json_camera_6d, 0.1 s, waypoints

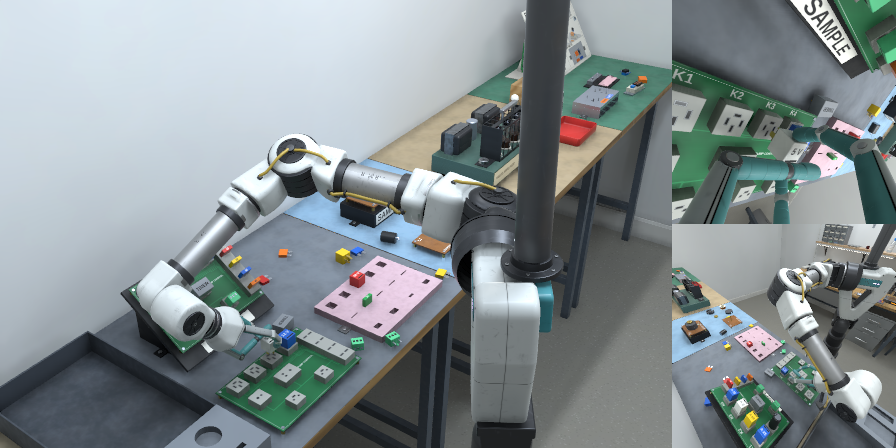R -145 248 1617, 43 31 85, 41 -90 12, 36, tips 0 34 178, 18 7 203, -18 7 203. Base. Camera 1118, -2 -86 -52
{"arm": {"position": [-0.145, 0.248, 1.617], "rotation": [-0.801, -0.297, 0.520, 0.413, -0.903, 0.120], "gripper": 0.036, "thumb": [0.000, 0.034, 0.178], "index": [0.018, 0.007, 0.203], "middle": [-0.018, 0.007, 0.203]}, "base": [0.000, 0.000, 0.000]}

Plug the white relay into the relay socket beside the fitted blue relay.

{"arm": {"position": [-0.144, 0.258, 1.621], "rotation": [-0.798, -0.301, 0.522, 0.419, -0.900, 0.122], "gripper": 0.021, "thumb": [0.000, 0.034, 0.178], "index": [0.003, 0.005, 0.199], "middle": [-0.004, 0.004, 0.199]}, "base": [0.000, 0.000, 0.000]}
